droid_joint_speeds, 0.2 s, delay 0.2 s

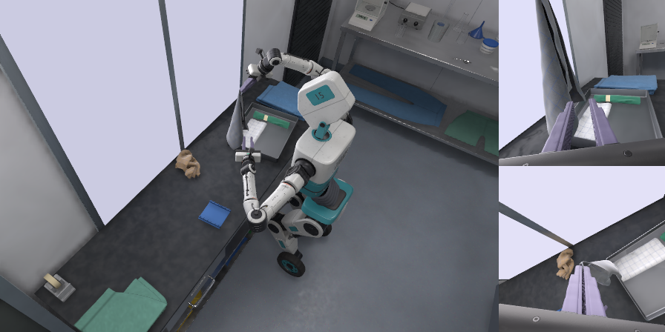R joints 149 -6 -112 45 135 -86 80, 512 64 495, 49 20 -85, -40 -81 -43, 2. L joints 36 90 -46 141 127 -5 -45, 421 127 233, 58 -80 -17, -81 -59 0, 28. Torso joints 252. Base. Camera -290 1231 1639, 33 -53 -78, -81 -58 6

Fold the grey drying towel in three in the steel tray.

[0.03, 0.07, -0.01, 0.16, 0.01, 0.07, 0.05, 0.99, -0.40, -0.37, 0.39, -0.01, -2.03, -0.25, 1.86, 0.76, 0.014, 0.000, 0.000, 0.00]
